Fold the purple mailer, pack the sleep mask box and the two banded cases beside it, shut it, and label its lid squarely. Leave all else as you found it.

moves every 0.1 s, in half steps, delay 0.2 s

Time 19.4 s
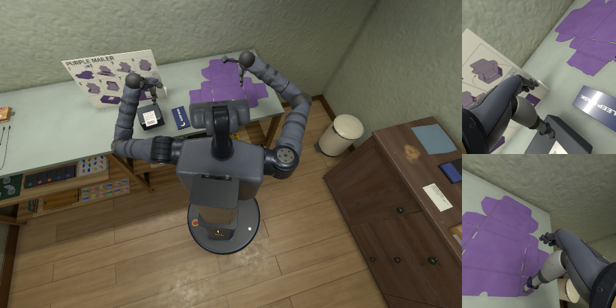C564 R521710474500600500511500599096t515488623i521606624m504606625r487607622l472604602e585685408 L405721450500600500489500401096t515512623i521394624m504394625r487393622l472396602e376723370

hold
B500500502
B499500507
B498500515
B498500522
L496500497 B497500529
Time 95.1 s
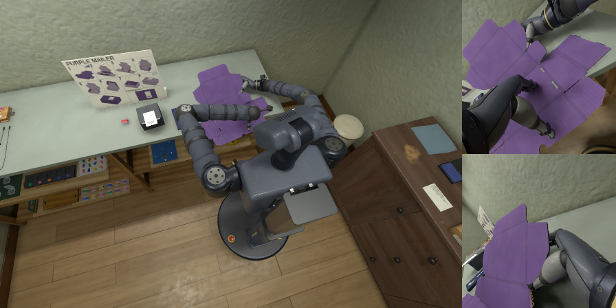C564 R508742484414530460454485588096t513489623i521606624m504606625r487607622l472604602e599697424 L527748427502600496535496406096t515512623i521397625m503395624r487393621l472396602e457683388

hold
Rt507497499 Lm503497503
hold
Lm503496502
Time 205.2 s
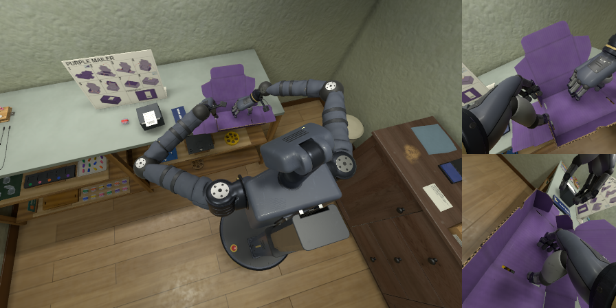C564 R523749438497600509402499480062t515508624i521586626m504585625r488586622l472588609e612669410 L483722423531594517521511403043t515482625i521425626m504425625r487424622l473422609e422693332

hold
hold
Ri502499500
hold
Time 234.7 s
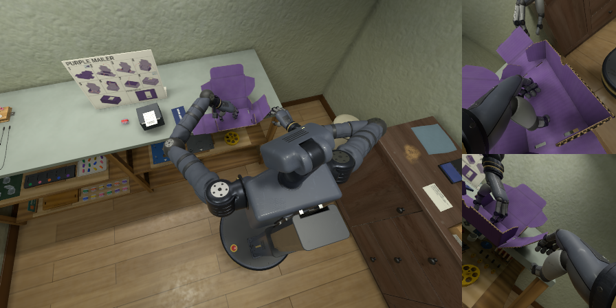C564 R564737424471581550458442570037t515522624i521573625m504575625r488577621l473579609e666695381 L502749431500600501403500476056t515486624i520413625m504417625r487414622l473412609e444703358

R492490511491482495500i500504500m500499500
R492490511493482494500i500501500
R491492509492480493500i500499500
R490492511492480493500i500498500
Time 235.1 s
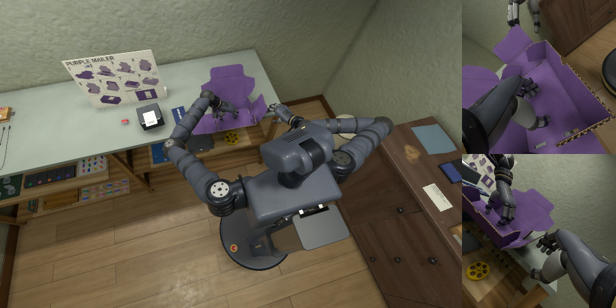C564 R562735425468586541447448567047t515517624i521582626m504577625r488577621l473579609e669690379 L502749431500600501403500476056t515486624i520413625m504417625r487414622l473412609e443703358

R488492512492480493500i500497500
R485492514493476494500
R481490516494470496500i500498500e489460514 Le502508499
R478492519496466495500i500498500
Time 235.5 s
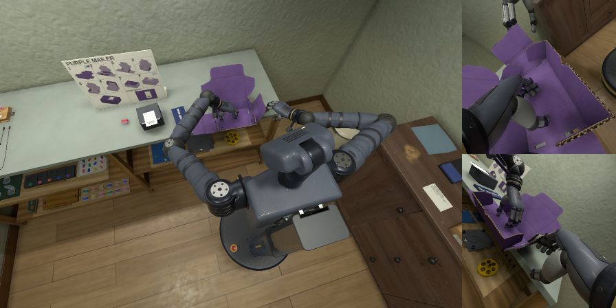C564 R560732427467589531434455560045t515517624i521579626m504576625r488577621l473579609e669685380 L502749431500600501403500476056t515486624i520413625m504417625r487414622l473412609e443703358

R476494520498466496500
R475496518497466499500
R477496517498470501500
R483492524503476501500e442406527
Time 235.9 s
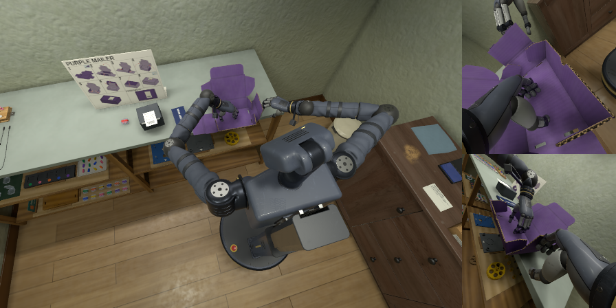C564 R555731429462591520420458542044t515517624i521576626m504576625r488577621l473579609e665675384 L502749431500600501403500476056t515486624i520413625m504417625r487414622l473412609e443703358

R486498518502478499500e453444522
R487504510497478499500e462466518
R487506510497478499500e461478521
R484504517500472500500i501501500e456482523
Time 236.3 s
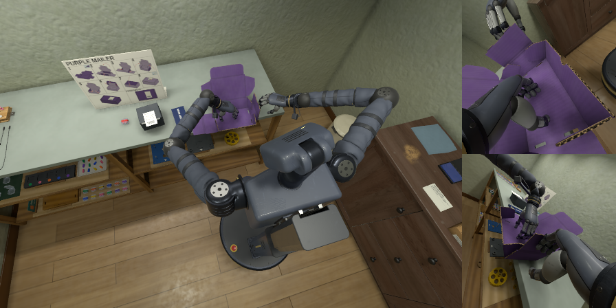C564 R552729432459590513414457526044t515517624i521575626m504576625r488577621l473579609e654657390 L502749431500600501403500476056t515486624i520413625m504417625r487414622l473412609e443703358

R478504519501466502500e452494529
R478506519499466503500e453506531
R478506519499466503500i500501500e456520532
R478506519499464503500e456524530
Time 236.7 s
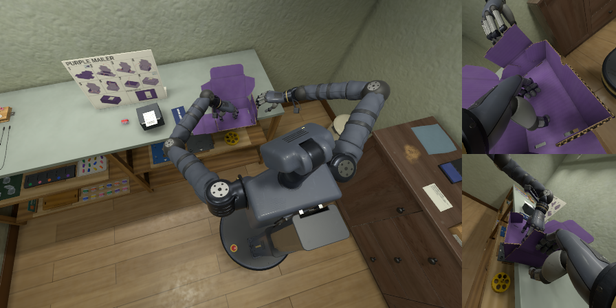C564 R549730435456590503410456506044t515517624i522576625m504576625r488577621l473579609e645654395 L502749431500600501403500476056t515486624i520413625m504417625r487414622l473412609e443703358

R479506517498470501500e462528527
R487506510m500501500e480516514
R495504504500496500500
hold
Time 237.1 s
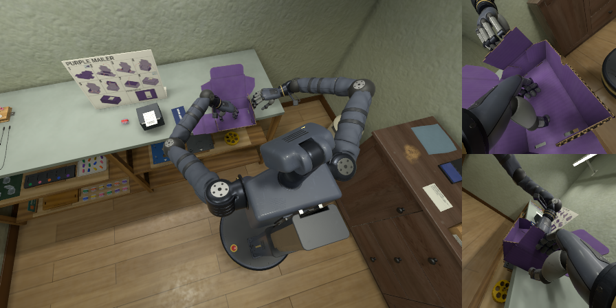C564 R545730437455589492412455485044t515517624i522576625m504575625r488577621l473579609e636658402 L502749431500600500403500476056t515486624i520413625m504417625r487414622l473412609e443703358

Rm501502500
R501502502499506498500 Lt500506501i501500501m500497501r500498500l500499500
R509500496499518498500e538498482 Lt500513501i501493501m500490501r500492501l500494498
R515500490499530498500m500501501e558502473 Lt500522500i500487500m500481501r500487501l500489496
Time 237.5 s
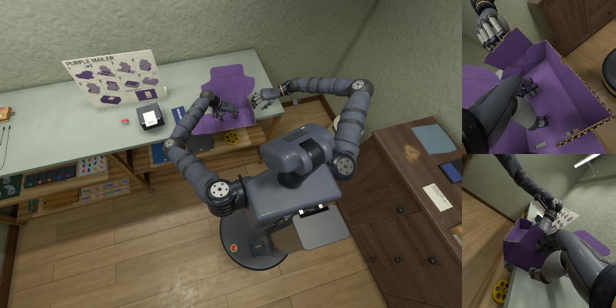C564 R545730437455589492412455485044t515517624i522576625m504576625r488577621l473579609e635659402 L502749431500600500403500476056t515486624i520413625m504417625r487414622l473412609e443703358

R516498488501534497500e561506469 Lt500525499i500484499m500479500r500485500l500490496
R516498488501534497500e554508470 Lt500519497i500484498m500482499r500489499l500492496
R519500489499534498500 Lt500508498i500487497m500484499r500492499l499493496
R522502490499534498500 Lm500484500
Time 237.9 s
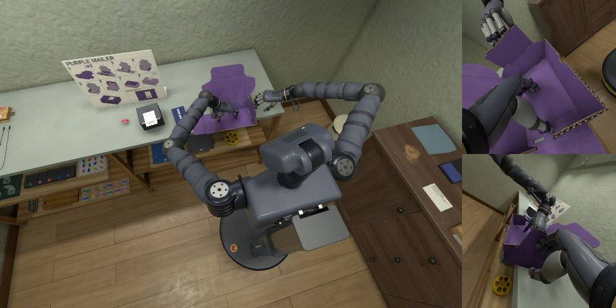C564 R548730435456590502410456504044t515517624i522576625m504577626r488577621l473579609e645659397 L501749431501600501403501476090t515507624i521401626m504404624r487399622l473401605e443703357

R521502488499534498500 L504526500496502506500t500502499i500498499m499483500
R523506489499534498500i499500500m500499499 Li500500501m499481500
R533512491500534500500 Lt499501500m499480500l500501501
R540518492500534500500 Lm499481499
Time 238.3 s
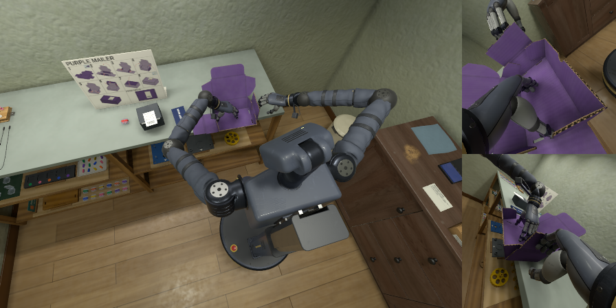C564 R552730432459590513414457528045t515517624i521576625m504577626r488577621l473579609e655660391 L501749431501600502403502476096t516513623i521394623m504401624r487393622l472396602e443703357

R542520491500534500500 L504526498t499500500m499485499l500499500
R547520496501528502500e546554458 L503506496
R554522506501514502500e545546454 L500462496496498506500t500498500m500500501
R549520510500504500500e530522466 L503418496t500498500
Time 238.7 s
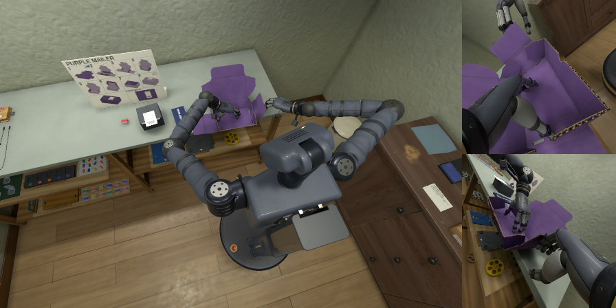C564 R561733430464590523424457549044t515517624i520576625m504576625r488577621l473579609e665667383 L501750431501600501403501476096t515515622i520394624m503380623r487393622l472396603e443704357

R527508505e516508482 L503392496t500499501m501511502
R509502500 L498402496498496501500m500512502
L493428499497488499500m500510501
L490452498496480495500
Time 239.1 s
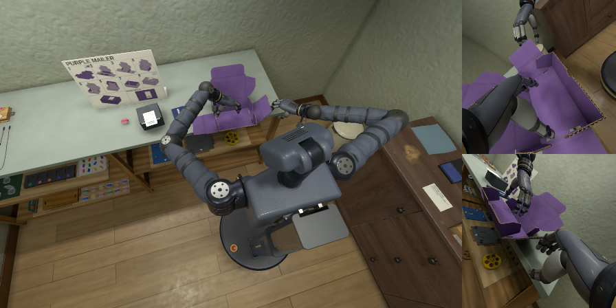C564 R570736431464590525427456552044t515517624i520576625m504576625r488577621l473579609e672674376 L502730430499600500403499474096t515513623i521394624m504389625r487393622l472396603e441694359

L488476493495472494500
R499500498 L487488491496468491500e471492472
L482492491496466491500e470492470
L482492491494464492500
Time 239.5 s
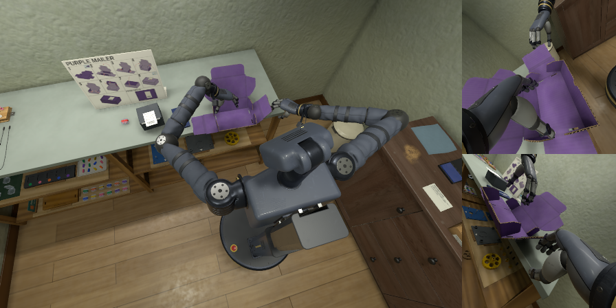C564 R570736432464590525426456552044t515517624i520576625m504576625r488577621l473579609e672674376 L500723429502600497409501458096t515512623i521394624m504393625r487393622l472396603e439692357

L485494492494464492500
L485494492496466491500
L485494492496466491500
L484494490494464492500
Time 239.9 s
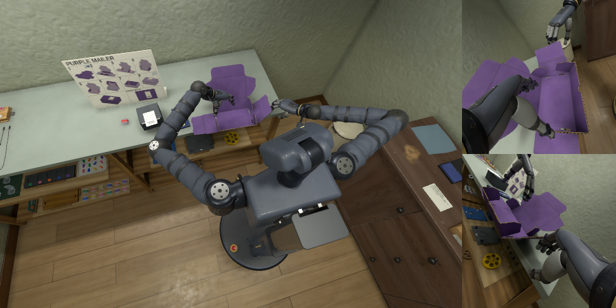C564 R570736432464590525426456552044t515517624i520576625m504576625r488577621l473579609e672673376 L496722427510599495424504436096t515512623i521394624m504393625r487393622l472396603e433691350

L484494490494464492500
L485492492496466491500
L485492492496466491500
L485494492494466492500
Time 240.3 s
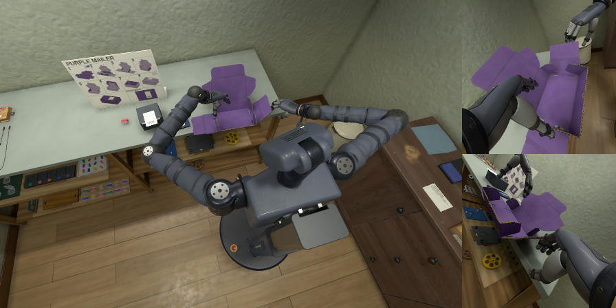C564 R570736432464590525426456552044t515517624i520576625m504576625r488577621l473579609e672673376 L493720425518598495444506417096t515512623i521394624m504393625r487393622l472396603e428690344

L485494492494466492500
L488498493497466488500
L491508500499466485500
L494516505501468484500e490506478
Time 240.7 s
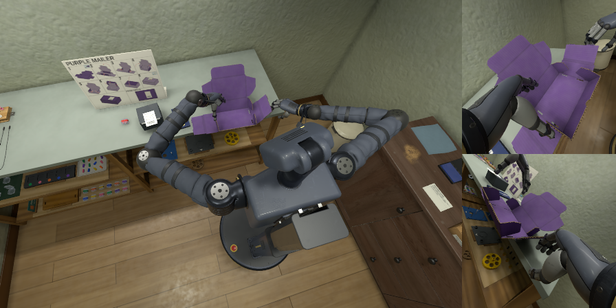C564 R570736432464590525426456552044t515517624i520576625m504576625r488577621l473579609e672673376 L490718423526596497468506406096t515512623i521394624m504393625r487393622l472396603e424689338

L494518507501470484500
L496516506502470481500
L495518504502468481500
L495516504502468481500
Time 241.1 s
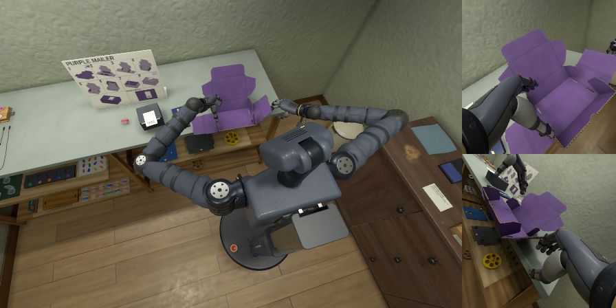C564 R570736432464590525426457552044t515517624i520576625m504576625r488577621l473579609e672673376 L489722425539592507495509401096t515512623i521394624m504394625r487393622l472396603e422692333

L496516506502468481500
L496518506502468481500
L496518506502468481500
L498514505502474486500
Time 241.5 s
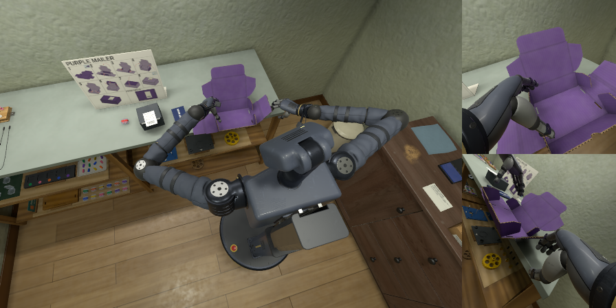C564 R570736432464590525426457552044t515517624i520576625m504576625r488577621l473579609e672673376 L489725426548586518518510402096t515512623i521394624m504394625r487393622l472396603e421695330

L499508503501486493500
hold
hold
hold
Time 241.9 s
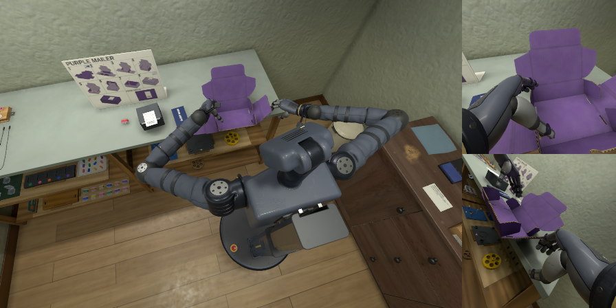C564 R570736432464590525426456552044t515517624i520576625m504576625r488577621l473579609e672673376 L488727428552581526533509406096t515512623i521394624m504394625r487393622l472396603e422699329

hold
hold
R501498497
hold
hold
R502500499
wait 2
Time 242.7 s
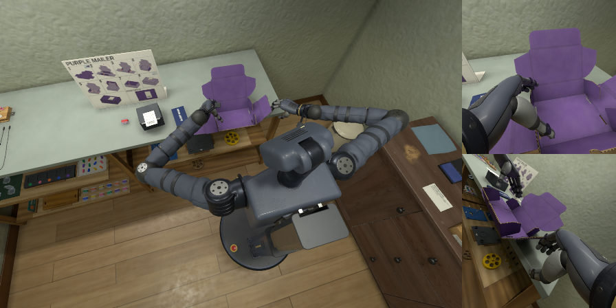C564 R570736431464590525426456552044t515517624i520576625m504576625r488577621l473579609e672673376 L488727427552582526533509406096t515512623i521394624m504394625r487393622l472396603e422699329

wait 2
Lt501503499i500496499m500498499
Lt500511495i500488494m500492495r500495498l500497498
Lt499518490i500482489m500487492r500491495l499491494
Lt500519486i500483487m500481486r500482488l499487490
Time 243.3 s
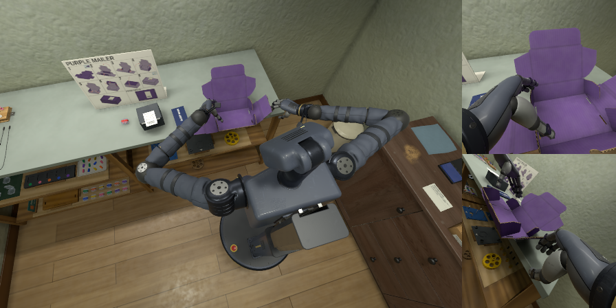C564 R570736431464590525426456552044t515517624i520576625m504576625r488577621l473579609e672673375 L488727427552582526533509406096t515514622i521392623m504392625r487393622l472396603e422699329

Lt498513489i500487489m500487490r500482486l497482484
Lt501507492m500490491l498487487
Lr500493494
Ll499496495
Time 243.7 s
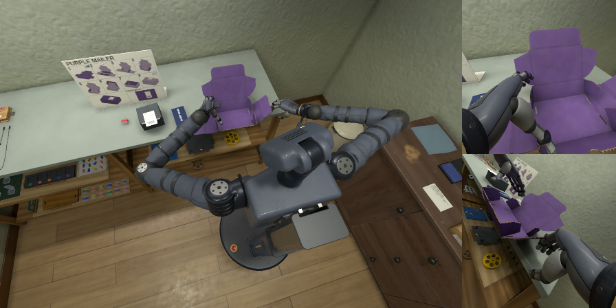C564 R570736431464590525426456552044t515517624i520576625m504576625r488577621l473579609e672673375 L488727427552582526533509406096t514535608i521372609m504374611r487374608l470381590e422699329

L500504500497500499500
L499526507487502495500l500499499
L501546515479502492500e509498523
L500546513484502494500e509502518
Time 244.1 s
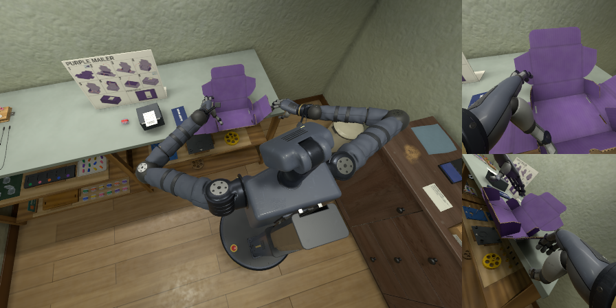C564 R570736431464590525426456552044t515517624i520576625m504576625r488577621l473579609e672673375 L489728427552582524533507406096t516537606i521370607m504370608r487369605l469375583e422699329

L500534504
L499526498
L498518496
L503510492m500500501
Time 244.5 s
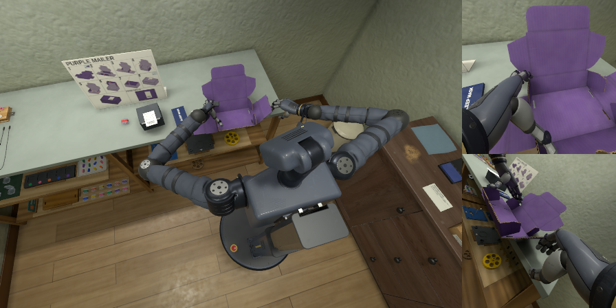C564 R570736431464590525426457552044t515517624i520576625m504576625r488577621l473579609e672673375 L489737429555582516532497405096t516537606i521370607m504369607r487369605l469375583e423700332

L504504485
L502500481i500501500
L502500481
L505502482m501501501
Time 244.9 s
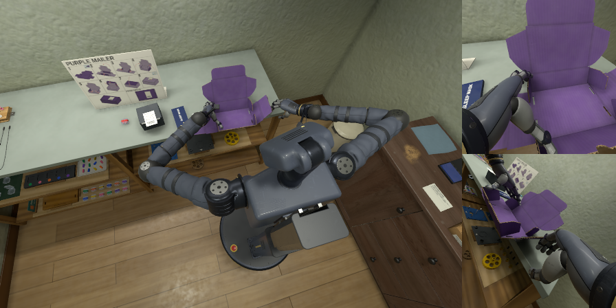C564 R570736431464590525426456552044t515517624i520576625m504576625r488577621l473579609e672673375 L489739427555582516532497405096t516537606i522369607m503369608r487369605l469375583e423702330

L505502482
L505504482m501502501
L503504483
L501504488i498500500
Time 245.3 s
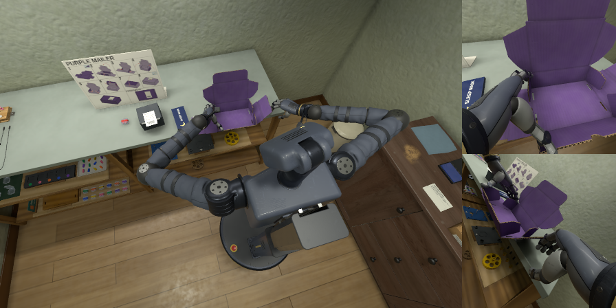C564 R570736431464590525426456552044t515517624i520576625m504576625r488577621l473579609e672673375 L490739423555582516532497405096t516537606i522370607m504368608r487369605l469375583e422702328

hold
Lm501503501
Li497500500
hold
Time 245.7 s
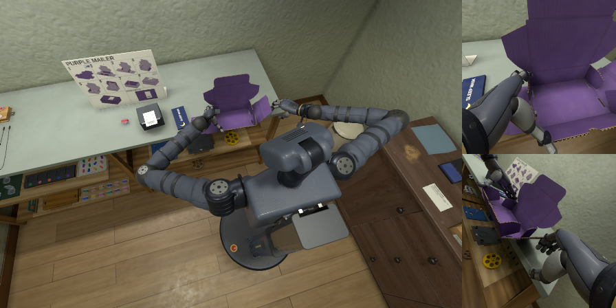C564 R570736431464590525426456552044t515517624i520576625m504576625r488577621l473579609e672673375 L490740421555582516532497405096t516537606i522370607m504369608r487369605l469375583e421702326

L502508499505500502500
L504514498513500505500i496500499
L503516496519500507500
L503516496518500505500t499499501
L502516499511500504500m502503502
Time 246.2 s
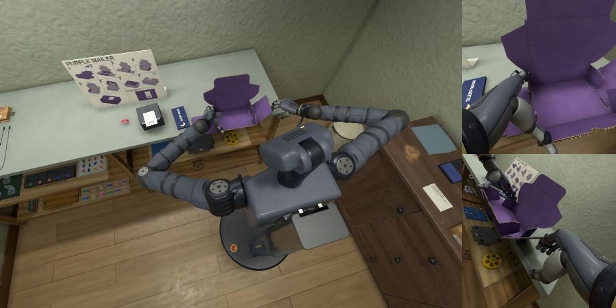C564 R570736431464590525426456552044t515517624i520576625m504576625r488577621l473579609e672673375 L490741421553582522532505405096t517537605i522370607m503369608r487369605l469375583e421703325

Lt496499501m503503502
L501514506500500500500t496498501
Lt495498502i496501501
Lt495498502
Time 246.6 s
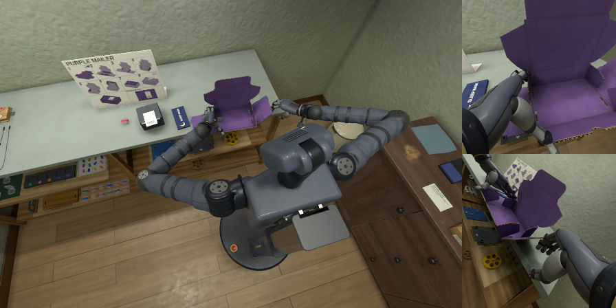C564 R570735431464590525426456552044t515517624i520576625m504576625r488577621l473579609e672673375 L490741420551582528531512406096t518537605i522370606m503369607r487369605l469375583e421705322

Lt495498502m503504503
Lt496495505i497505505m502507506r500505504l501504505
L499510503t497488510i499513510m501514511r500512510l503510511
L498512501t498487510i499514510r500512510l502511511
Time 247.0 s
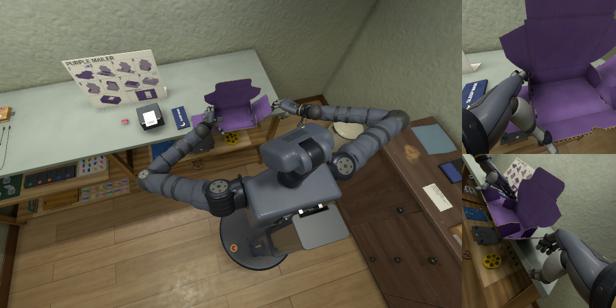C564 R570735431464590525426456552044t515517624i520576625m504576625r488577621l473579609e672673375 L491742421551581527531512406096t517537606i522370607m503368608r487369605l469375583e421706323

L499510503i499514510m501515510r500512509l501511510
L498506505t497499501i498512508m502516509r500512507l500510508
L494502507497500499500t497500499i498505503m502508504r500504502l500503502
L494500507t497495502i497501499m502502499
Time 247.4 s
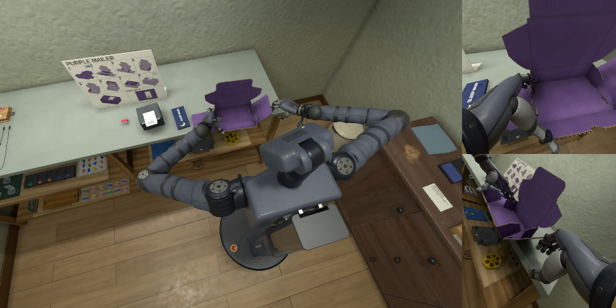C564 R570735431464590525426456552044t515517624i520576625m504576625r488577621l473579609e672673375 L490742421551581528532512406096t519533611i524384619m502378618r487384617l471388597e421706322

L494498507
L494496507499500498500t497490507i498501500m502505501r500503502l500502502
L494496507
L494496507
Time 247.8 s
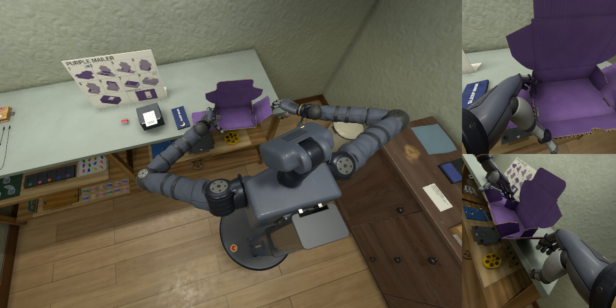C564 R570736431464590525426456552044t515517624i520576625m504576625r488577621l473579609e672673375 L489741422551582526532510406096t517531611i522388620m502380618r487387618l471390598e421705323

L494496507500502500500t498495502i498501501m502505503r500502501l500502502
L495492504t500495502i499502501m502506503r500503501l500503502
L497494504499500498500t500494503i499503502m502506503
L497498504t500494503i499504502m502506503r500503501l500502501
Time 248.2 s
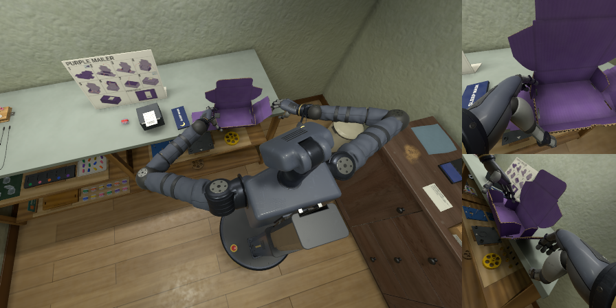C564 R570736431464590525426457552044t515517624i520576625m504576625r488577621l473579609e672673375 L488740423552582525531509405096t515523616i522391622m502384620r487391620l472394601e421704324

L497500504503500501500t500493502i498504501m502506502r500503501l500502501
L498502501t500492503i498505502m502507502r500503501l500502501
L499504498t500491503i498507502m502509503r500506500l500504502
L500504496t500490503i499506502m502509503
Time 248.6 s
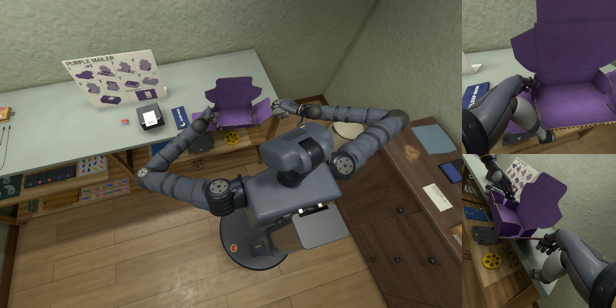C564 R570736431464590525426456552044t515517624i520576625m504576625r488577621l473579609e672673375 L487740424552582526531510406096t515516619i522397624m502389623r487395622l472397603e421703324

Lt500490503i499506502m502509503r500504500
Lt500490502i499504501m501508501r500502500l500502501
Lt500490502i499505501r500502500
Lt499495501i499501500r500502500
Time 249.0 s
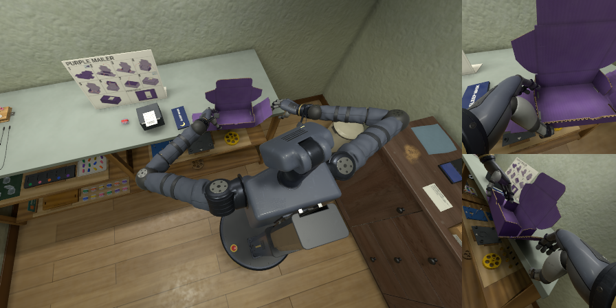C564 R570736431464590525426456552044t515517624i520576625m504576625r488577621l473579609e672673375 L487740423552582526531510406091t516506623i522404627m503396626r487400622l472400604e421704323

Lt499498502i499503499m501511500r500505500l501504502
Lt499498502i499504498m501510500r500510500l501508504
R496498495500502500500 Lt500500501i499502498m501508500
R478492473499512498500 Lt500501500i499498499m501504500
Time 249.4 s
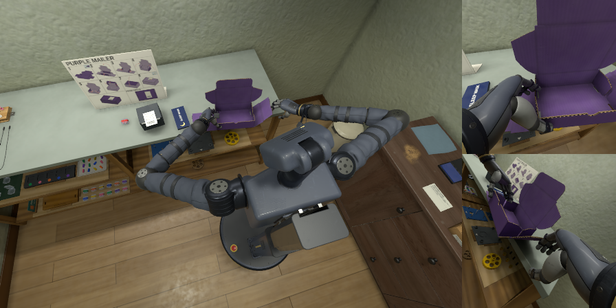C564 R570736431464590525426456552044t515517624i520576625m504576625r488577621l473579609e672673375 L487740423552581526531510406082t515502625i521410627m503402625r487405622l472403606e421704323

R459484455499522498500i501500500 Li500498500m501504500r500502500l500503501
R450478464500518500500 Lt500501500r500502500
R448480485501504502500 Lt500501500
R460486504500486500500 Lt500501500i499498499
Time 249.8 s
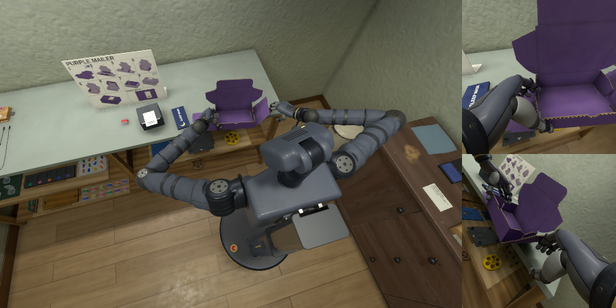C564 R564733425468590528432457559044t515517624i521576625m504576625r488577621l473579609e671676377 L487740423552582526531510406081t515504625i522411626m503404625r488412622l473410609e421704323

R474492515499472498500
R481492520499466498500 L500502500500500500500
R478492519500466500500 L500502500
R478494519500466500500
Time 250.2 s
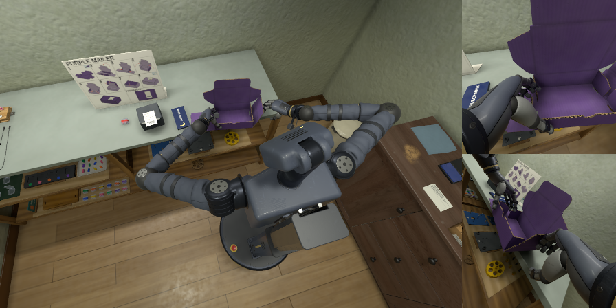C564 R556731426465591524425458550044t515517624i521576625m504576625r488577621l473579609e666673383 L487740423552582526531510406083t515506625i522410625m503404625r488413622l473411609e421704323

R481498520500466500500
R483500519501466502500
R482502518501464502500
R482504518501464502500e447478532
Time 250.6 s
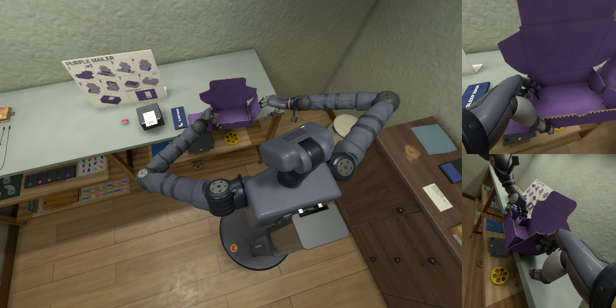C564 R552729430459590514415457529043t515517624i521576625m504575625r488577621l473579609e658661388 L487740424552582526532510406084t515506625i522407625m503406625r488413622l473411609e421704323

R480504518498464501500m500501501e453498531
R482506518498464501500m500502501e456510532 Lt500508497i500484498m500485499r500478499l499483492e499494503
R484504517501468502500e461518530
R489502510501480502500 Lt500506498
